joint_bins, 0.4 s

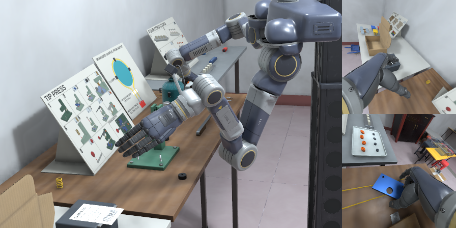R joints 70 85 -112 77 62 -95 160, 389 -560 22, 16 -19 -97, -80 -61 -1, 54, tips 15 -1 124, 15 94 125, 6 43 74, -10 40 66, -21 39 59. L joints 13 28 32 120 12 -88 41, 490 411 212, 72 -33 -61, -42 -91 0, 96, tips 15 12 123, 21 -106 124, 4 -106 125, -13 -107 122, -28 -104 102. Torso joints 534. Base. Camera 257 1651 714, 10 -94 -33, -99 -8 -6

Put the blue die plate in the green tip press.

128 126 128 126 128 128 126 145 128 128 128 128 128 128 128 128 128 128 128 128 128 128 128 128 128 128 128 128 128 128 255 128 128 128 128 128 128 128 128 128 128 128 128 128 128 128 128 128 128 128
